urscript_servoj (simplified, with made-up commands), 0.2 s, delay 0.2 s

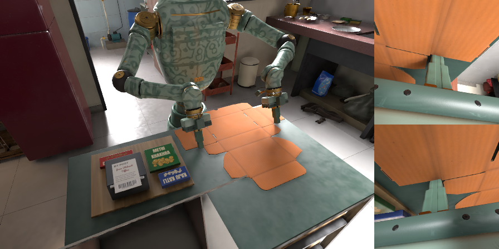R joints 61 38 -69 97 66 -89 81, 572 -194 835, 44 1 -90, -2 100 0, 0. L joints 73 40 -85 97 68 -81 89, 571 199 835, 44 1 -90, -2 100 0, 0. Torso joints 309. Base. Camera 1114 -473 1412, -73 30 -61, 39 92 -2
right: servoj([1.0668, 0.6597, -1.2024, 1.6872, 1.1523, -1.5448, 1.4205])
right: rq_move(255)
left: servoj([1.2689, 0.7028, -1.4897, 1.6968, 1.1857, -1.4151, 1.5507])
left: rq_move(255)
set_torso([0.309])
set_base([0.000, 0.000, 0.0000])

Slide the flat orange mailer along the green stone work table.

right: servoj([1.0637, 0.6891, -1.2171, 1.7885, 1.2853, -1.6829, 1.5281])
left: servoj([1.2804, 0.7504, -1.4973, 1.7844, 1.3280, -1.5072, 1.5756])
set_base([0.000, 0.000, -0.0001])
